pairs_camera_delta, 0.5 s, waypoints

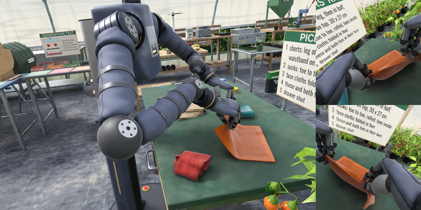R 262 61 773, 28 74 62, 96 -21 -18, 1, tips 16 37 125, 22 53 126, 3 53 126, -13 47 121, -28 49 109. L 294 7 897, 14 99 4, -90 11 42, 0, tips 16 -36 126, 23 -49 125, 4 -52 125, -12 -45 121, -27 -49 109. Base. Camera 1317, -9 -92 -38

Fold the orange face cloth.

R: position x=-1 y=+1 z=+0 rotation rx=-0.1 ry=-0.1 rz=+0.0 grip=-1 thumb thumb_x=+1 thumb_y=+22 thumb_z=-9 index index_x=-2 index_y=-11 index_z=-4 middle middle_x=+1 middle_y=-8 middle_z=-4 ring ring_x=+0 ring_y=+0 ring_z=+0 little little_x=+0 little_y=+1 little_z=+0 | L: position x=-1 y=+1 z=+1 rotation rx=+0.0 ry=+0.1 rz=+0.1 thumb thumb_x=+1 thumb_y=-23 thumb_z=-8 index index_x=-3 index_y=+11 index_z=-5 middle middle_x=+0 middle_y=+4 middle_z=-2 ring ring_x=+0 ring_y=+0 ring_z=+0 little little_x=+0 little_y=+0 little_z=+0 | base forward=+0 left=+0 turn_left=+0.0
